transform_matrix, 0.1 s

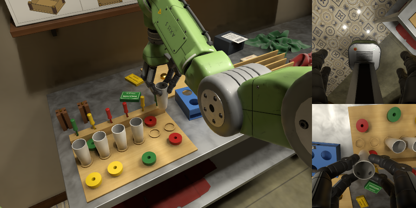R 392 -493 175, 1 0 -100, 67 75 0, 15, tips 19 -15 146, 18 16 146, -18 16 146, -18 -16 145. L 388 15 218, 0 0 -100, 0 -100 0, 126, tips 18 74 147, 18 -74 147, -18 -74 147, -18 74 147. Base. Camera 178 0 554, 34 -70 -63, -92 -39 -6
right matrix: -0.745 0.667 0.007 0.392 0.667 0.745 -0.001 -0.493 -0.006 0.004 -1.000 0.175; gripper: 0.015; thumb: 0.019 -0.015 0.146; index: 0.018 0.016 0.146; middle: -0.018 0.016 0.146; ring: -0.018 -0.016 0.145
left matrix: 1.000 0.000 -0.003 0.388 0.000 -1.000 0.001 0.015 -0.003 -0.001 -1.000 0.218; gripper: 0.126; thumb: 0.018 0.074 0.147; index: 0.018 -0.074 0.147; middle: -0.018 -0.074 0.147; ring: -0.018 0.074 0.147
base: 0.000 0.000 0.000

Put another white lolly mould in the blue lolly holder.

right matrix: -0.728 0.685 0.003 0.373 0.685 0.728 -0.003 -0.544 -0.004 0.000 -1.000 0.192; gripper: 0.000; thumb: 0.018 -0.003 0.141; index: 0.018 -0.002 0.139; middle: -0.018 -0.002 0.138; ring: -0.018 0.002 0.138
left matrix: 1.000 0.000 -0.001 0.388 0.000 -1.000 0.001 0.015 -0.001 -0.001 -1.000 0.218
base: 0.000 0.000 0.001
